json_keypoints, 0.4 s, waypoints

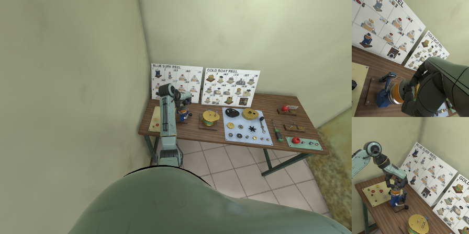R 657 -264 185, -15 -14 -98, 57 -82 3, 9, tips 23 36 129, 24 73 130, 8 54 76, -13 52 68. Camera 100 -23 884, 57 -19 -80, -31 -95 0
{"arm": {"points": [675.7, -246.5, 302.6, 649.1, -251.8, 184.8, 665.7, -275.9, 185.7], "thumb": [22.7, 35.5, 129.3], "index": [23.9, 73.3, 130.2], "middle": [8.0, 54.5, 75.9], "ring": [-13.3, 52.0, 67.7]}}

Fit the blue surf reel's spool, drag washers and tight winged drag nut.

{"arm": {"points": [675.7, -246.6, 303.5, 648.8, -251.3, 185.6, 666.1, -276.5, 186.6], "thumb": [22.7, 33.9, 129.6], "index": [23.9, 74.3, 130.2], "middle": [8.0, 53.9, 76.1], "ring": [-13.3, 51.4, 68.0]}}
